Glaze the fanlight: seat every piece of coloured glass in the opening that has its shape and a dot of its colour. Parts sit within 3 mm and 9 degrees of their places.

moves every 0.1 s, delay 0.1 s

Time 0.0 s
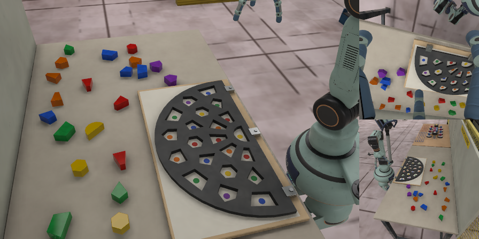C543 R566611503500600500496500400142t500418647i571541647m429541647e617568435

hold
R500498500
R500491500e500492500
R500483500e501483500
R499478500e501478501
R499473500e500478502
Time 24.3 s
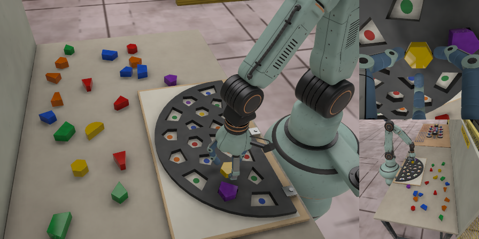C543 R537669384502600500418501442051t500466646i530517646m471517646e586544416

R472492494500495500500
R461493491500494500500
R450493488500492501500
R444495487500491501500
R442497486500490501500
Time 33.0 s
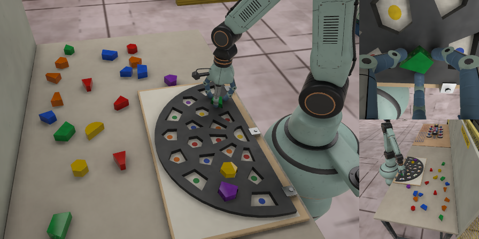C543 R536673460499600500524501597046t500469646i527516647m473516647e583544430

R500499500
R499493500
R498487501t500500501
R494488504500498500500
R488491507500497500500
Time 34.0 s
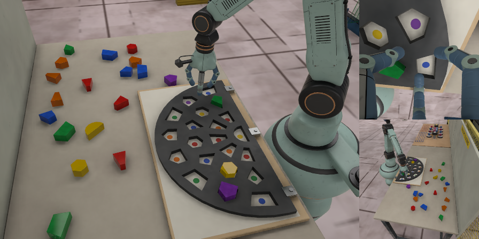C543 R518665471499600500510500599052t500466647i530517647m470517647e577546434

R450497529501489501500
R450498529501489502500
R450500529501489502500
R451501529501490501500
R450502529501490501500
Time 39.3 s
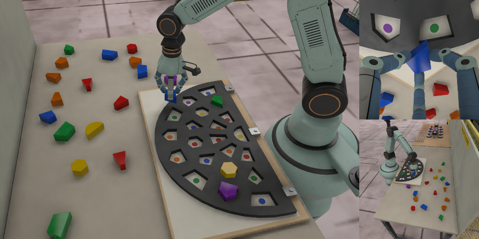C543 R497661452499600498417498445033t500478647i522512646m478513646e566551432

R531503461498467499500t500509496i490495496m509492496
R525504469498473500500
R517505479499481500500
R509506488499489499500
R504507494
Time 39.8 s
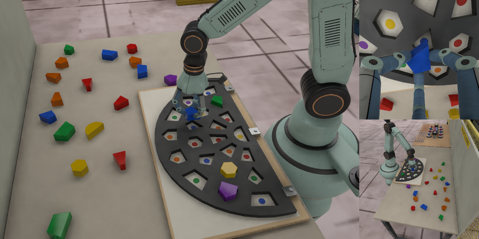C543 R512663433500600497459497409033t500478646i521513646m478513646e578546425

R501508498
R500506500500500500500
hold
hold
hold
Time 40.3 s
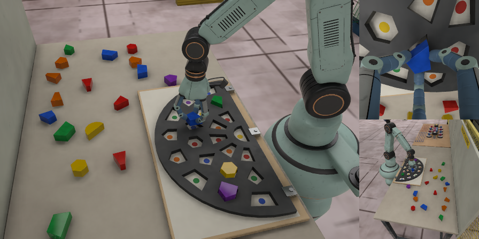C543 R513666432501600496463497407033t500478646i521513646m478513646e576546425

R500502500500499500500
R500504499500498500500
R500505499500498500500
R500505500
R500505500
R500505500
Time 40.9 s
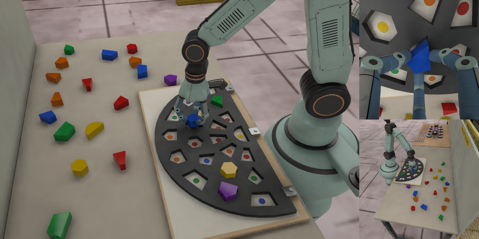C543 R513668431501600496465497406033t500478646i521513646m478513646e575547425

R500507500
R500510500i491493496
R500507500
hold
hold
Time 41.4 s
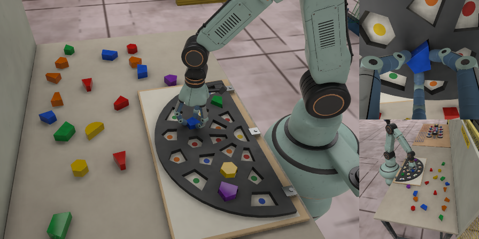C543 R513672431501600496465497406033t500477646i521512646m478513646e572548425

Rt500507497i493496497m507494497
R500500500t500502499i498499499m503498499
Rt500499500i501501500m499501500
Rt500497500i503502500m497502500
Rt500495500i504502500m496502500
Rt500491500i506503500m494503500
Rt500494500i503502500m497501500
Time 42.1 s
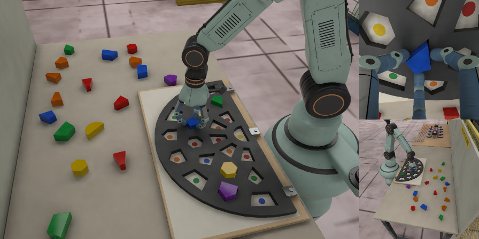C543 R513672431501600496465497406041t500473647i525514646m474515646e572548425

Ri502501500
R500499500
R500495500
R500490500
R500486500
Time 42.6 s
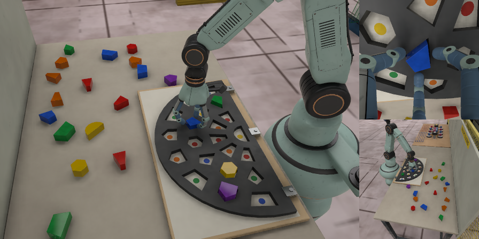C543 R513671431501600496465497406048t500468647i528516646m472516647e573547425

R500484500
R500490500
R500497500
hold
hold
R495498494500503501500t500502499i498499499m503499499
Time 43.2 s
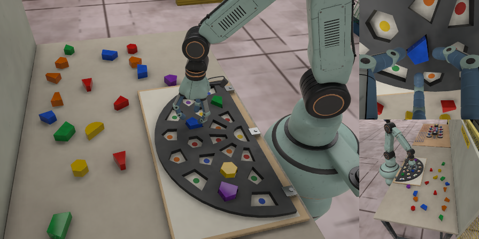C543 R513666431501600496465497406048t500468647i528516646m472516647e576546425

R488496488499507502500t500506498i493496498m507496498
R479495479498511503500t500502500i498499500m502499500
R472496470498516503500t500504499i496498499m504498499
R464497462497520504500t500499501i500500501m500500501
R459497457496523505500t500503499i496498499m505497499
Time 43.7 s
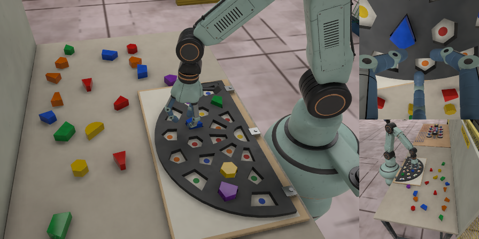C543 R505664423497600495450494414040t500472646i524514646m476514646e574547423

R457498454495524506500t500499501i502501501m498501501
R457499454494524506500t500499501
R456499454493525505500
R456500454493524505500
R457501455492523505500
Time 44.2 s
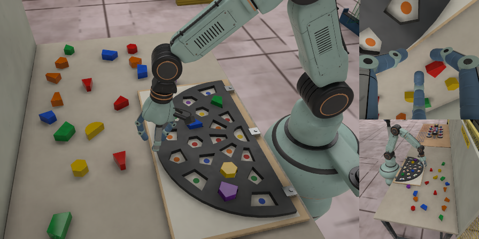C543 R481662398485598490419482445041t500471647i524514646m476514646e561553416

R457502455492524505500
R457502455491524504500
R456502454490523504500
R456503455490523504500
R456503455490523504500
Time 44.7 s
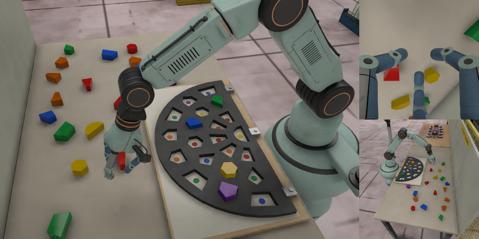C543 R458663373473595485405471489041t500471647i525514646m475514646e547564406

R456504454489523504500
R457504455488522504500
R457505455487522504500
R457506456487522504500
R462507462489518503500
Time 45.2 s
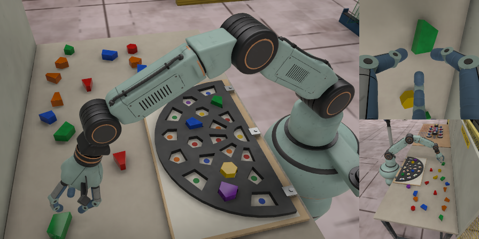C543 R434665347460590481412469536041t500471647i525514646m475514646e534584393

R469507469490514502500
R479507479493510502500
R488506488496506502500
R494503495498503501500
hold
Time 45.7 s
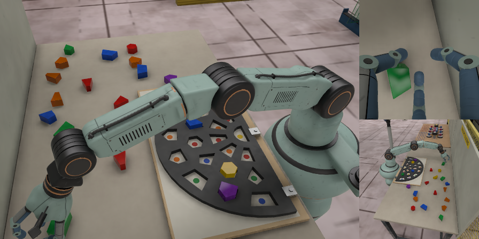C543 R419668332453586478424474560041t500471647i525514646m475514646e526606385

hold
hold
hold
hold
R498501503t500512500i490495500m510494500
R496502506
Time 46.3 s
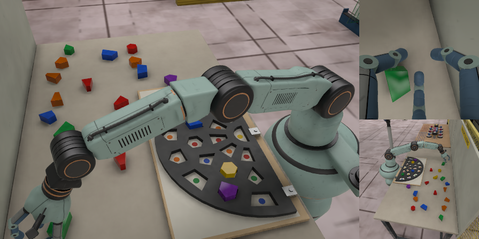C543 R419668332453585478425474561041t500471647i525514646m475514646e526607384

R495504508t500511500i490494500m510494500
R495505509i496497500m505497500
R495507508t500502499m501499499
R496508506t500505498i495497498m506497498
R497510504t500501500i499500500m501500500
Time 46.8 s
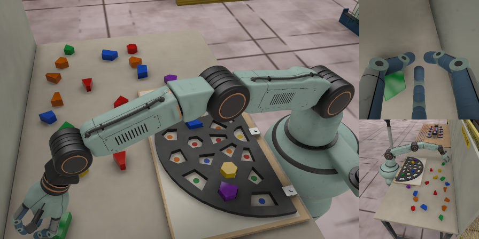C543 R416670336453585478425474561017t500484647i515508647m486508647e524609386

R498509502t500503499i496498498m504498499
R500509501t500498501i500500501m499501501
R501507500
R505504502500500499500
R509501504501500497500
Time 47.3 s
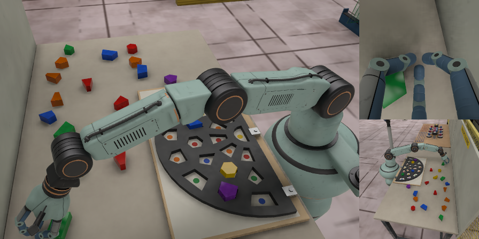C543 R416675337453585478425474561012t500486646i512507646m488507646e523611387

R512499506502500495500
R515500506504500493500
R518500508505500491500
R520499509505500490500
R521499510504500489500
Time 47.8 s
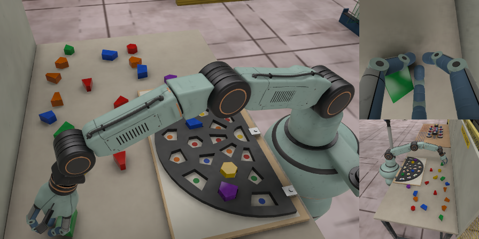C543 R423676340462591483423479560013t500485647i513507647m487508646e525606387

R521500510504500489500
R520501510505500489500
R520501509505500490500
R518501507504500491500
R515500506503500493500
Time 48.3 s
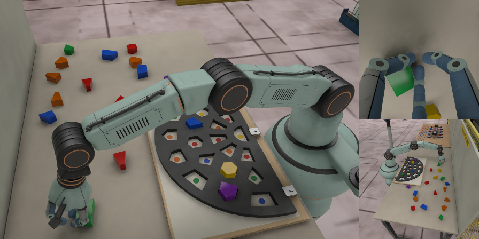C543 R435676346480598491419489558013t500485647i513507647m487508646e525604388

R509500505502500495500
R505499503502500497500
R502494501
R503486501
R510480507
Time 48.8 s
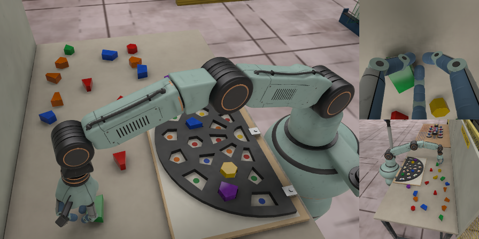C543 R439675348488599495419493558013t500485647i513507647m487508646e525604388

R519480513500500498500
R523486516503500493500
R522495514505500488500
R512500508504500491500
hold
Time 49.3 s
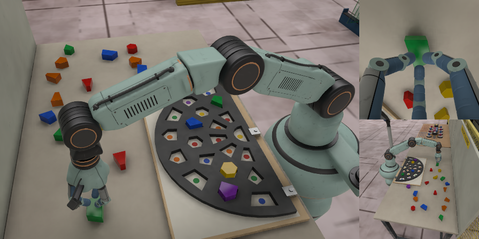C543 R449667355497600498418498558013t500485647i513507647m487508646e529593391

R501500500
R501500500
hold
Rt500494500i505503500m495503500
R500501500500503500500t500482500i516509500m484509500
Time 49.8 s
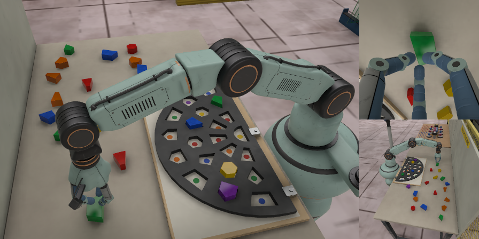C543 R450667355500600500418500558014t500485647i513507647m487508646e529594390

R500501500500507500500t500473500i525515500m475514500
R499501499500514500500t500477500
R498502499500520500500i514508500
R498503499500524499500m494503500
R499503500500528499500
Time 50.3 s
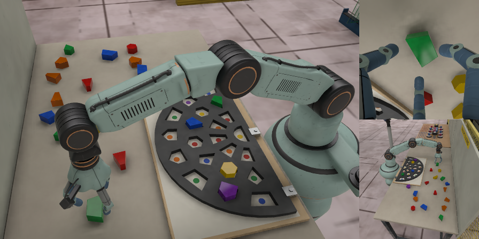C543 R450668355500600500435500576071t500456647i537522647m463522647e528595390

R499503500500529500500
R498503499500530500500
R498503499500529500500
R498503499500529500500
R499503500500530500500
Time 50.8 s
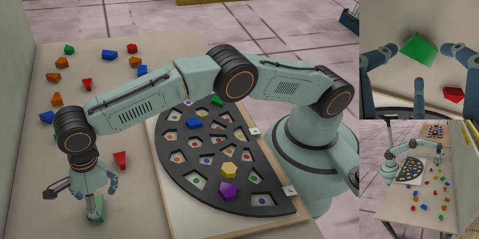C543 R449670355500600500485500599073t500455647i539522647m461522647e527597390

R499503500500529500500
R498502499500525500500
R498502499500520500500
R499501500500514500500
R500501500500508500500
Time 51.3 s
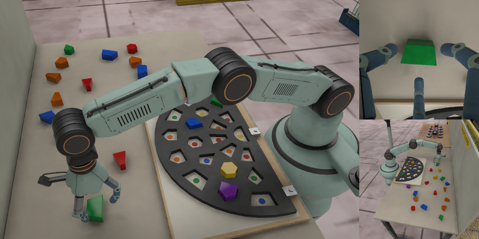C543 R448671354500600499531501595073t500455647i539522647m461522647e527599390

R500500500500504500500
hold
R500500500
hold
R500501500t500505500i496497500m504497500
R500505500
R500510500501499500500t500505500i495497500m505498500
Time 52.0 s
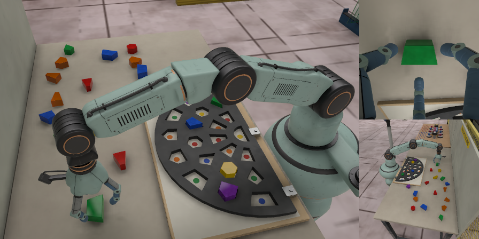C543 R448671354500600499536501593072t500456647i538522647m462522647e526599390

R500511500t500505500i495497500m505498500
R500508499t500506500i495497500m505498500
R500505500t500506500i495497500m505497500
Rt500502500i499500500m505497500
Rt500500499m505497500
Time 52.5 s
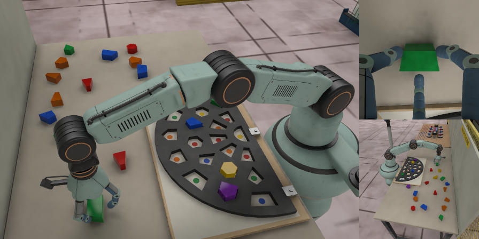C543 R448675354500600500535500594056t500464647i532518647m469518647e526600389

Rm505497500
Rm505497500
Rm505497500
Rt500499501m505497500
Rm505497500
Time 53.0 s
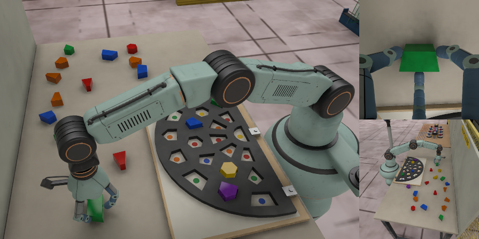C543 R448676354500600500535500594051t500464646i532519647m476514647e526600389

Rm505497500
Rt500501500i499499500m501499500
Rt500505499i494496499m505497498
Rt500508498i490494497m509495496
Rt500510497i487493496m511493494
hold
R500498500
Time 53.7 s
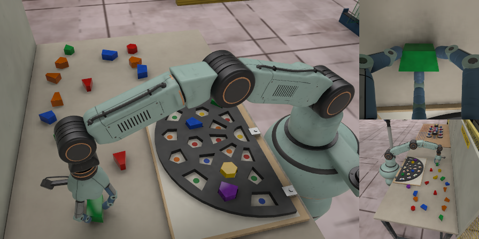C543 R448676354500600500535500594046t500464647i530518647m481511647e526600389

R500494500m510494495
R500489500
R500485500
R500482500
R500483500
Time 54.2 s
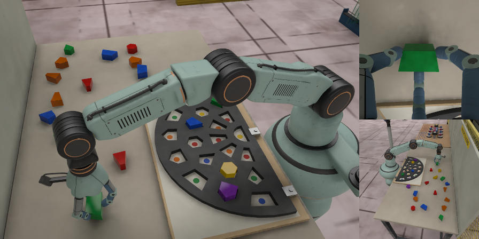C543 R448672354500600500535500594046t500464646i530518647m481511646e526599389

R500490500
R500496500
hold
hold
R503498501500496500500
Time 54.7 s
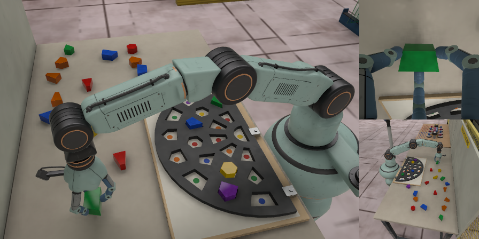C543 R448667354500600500535500594046t500464646i530518647m481511646e527599389

R506495502500490500500
R511493503500482500500
R515494505500474500500m510495495
R519495507500468500500
R522495508500463500500
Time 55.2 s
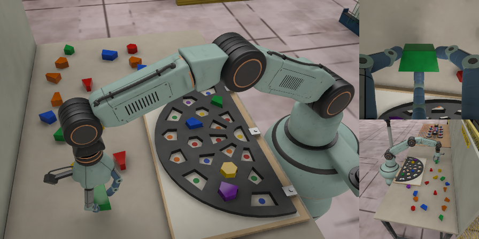C543 R453665356500600500503500600046t500465646i530518647m481511646e530590391

R524495508500462499500
R524495508500461499500
R523496508500461499500
R523496508500461499500
R523497508500461499500
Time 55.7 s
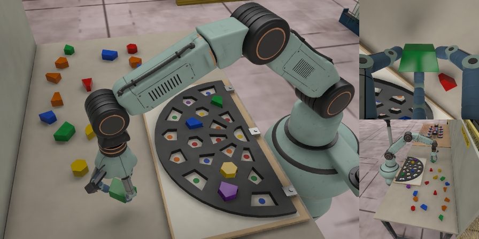C543 R466663361500600500435500576046t500465646i530518647m481511646e540575395

R522497508500462500500
R523497508500461500500
R523498508500461499500
R523498507500461499500
R523498507500461499500
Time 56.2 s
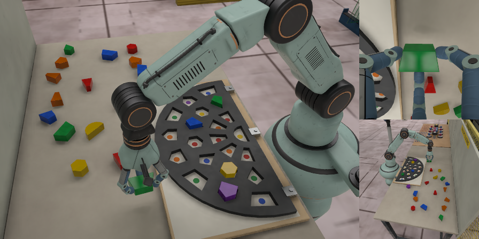C543 R479662365500600501401500512046t500465646i530518647m481511646e549565399

R523499508500461499500
R523499508500461499500
R523499508500461499500
R523499507499462499500
R523500507499462499500
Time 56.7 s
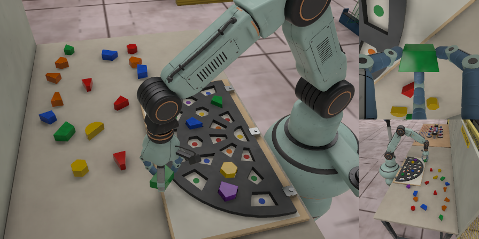C543 R492661370501600501419501442046t500465646i530518647m481511646e558558403

R523500508500461499500i489492496m510495496
R523501508500461499500
R523501508500461499500
R523502508500461499500
R522502508500462499500
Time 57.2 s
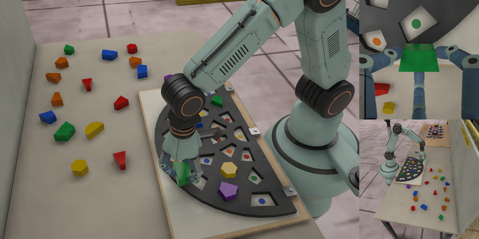C543 R505662374501600501479501402046t500465646i530517647m481511646e566552406

R519503506499466499500
R516503505499472499500
R511504504500482500500
R506504502500490500500
R503506501500495500500
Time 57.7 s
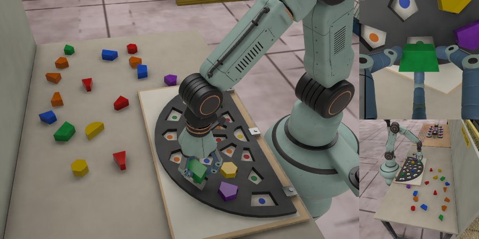C543 R513664377502600501530500404046t500465646i530517647m481511646e572549409

R501508500
R500505500
R500502500
R500500500
hold
R500500500i488493496
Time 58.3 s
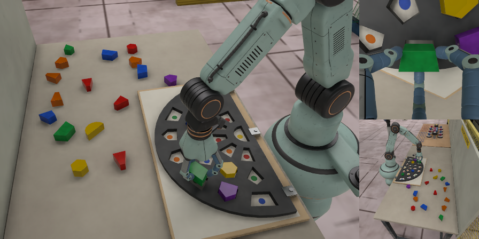C543 R514667377502600501532500405046t500465646i530517647m481511646e571550409

R500503499501501499500
R500506499
R500507499501500499500
R500506500
R500508500
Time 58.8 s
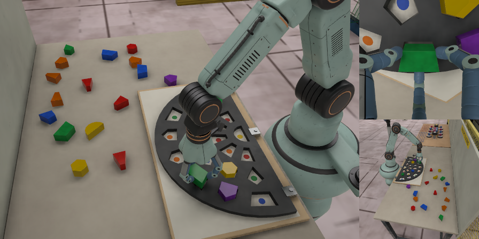C543 R514669377503600502531501405046t500465646i530518647m481511646e569551407

R500511501
R500508500
R500502500
Rm509496497
hold
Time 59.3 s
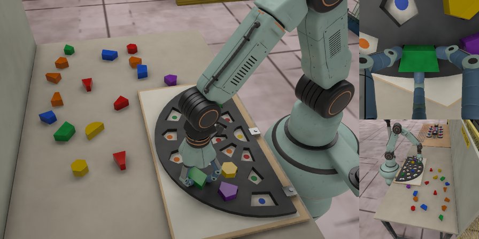C543 R514673377503600502531501405046t500465646i530518647m481511646e567552406

R500500500t500507498i491494497m507497497
Rt500502499i497498499m503499499
Rt500499500i501500500m499500500
Rt500497500i503501500m497501500
Rt500495500i504502500m496502500
Rt500491500i508504500m483510500
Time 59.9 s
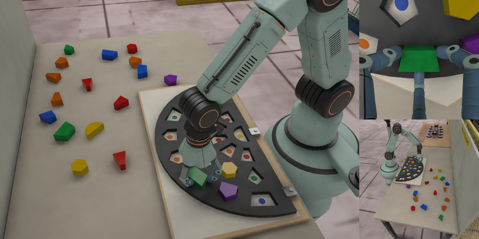C543 R514673377503600502531501405049t500463646i532519647m479512646e567552406

Rt500495500i505503500m485509500
Rt500499500i502501500
R500499500m493504500
R500494500i499499500
R498488500m499501500
